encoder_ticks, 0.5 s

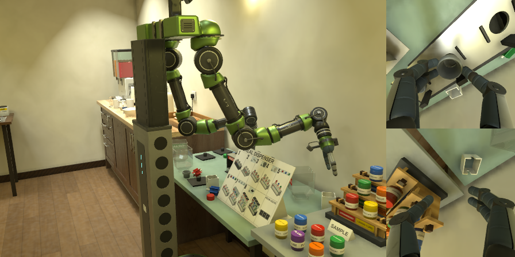R joints 23 18 91 -43 -101 -84, 537 -505 960, 21 -15 -97, 58 82 0, 66, tips 0 -42 146, 12 41 147, -12 41 147. L joints -32 7 99 -39 -94 -110, 488 42 911, 0 0 -100, 72 70 0, 41, tips 0 29 145, 12 -30 147, -12 -29 147. Torso joints 705. Base. Camera -622 -1592 1494, 40 89 -22, 91 -42 -4
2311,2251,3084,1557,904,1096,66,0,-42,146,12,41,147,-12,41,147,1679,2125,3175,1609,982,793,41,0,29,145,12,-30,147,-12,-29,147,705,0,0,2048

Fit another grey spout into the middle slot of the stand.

2311,2252,3083,1557,905,1096,67,0,-42,146,12,41,147,-12,41,147,1701,2048,3234,1646,1098,865,27,0,8,138,12,-11,142,-12,-11,142,705,0,0,2048
